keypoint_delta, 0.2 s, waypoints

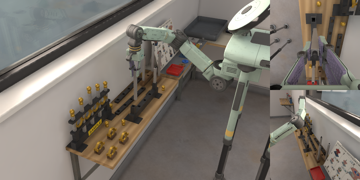R 2 796 1399, 1 100 1, -88 1 47, 15. Base. Camera 1096, 0 55 84, 100 0 0

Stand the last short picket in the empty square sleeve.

R491498464484500505511500491
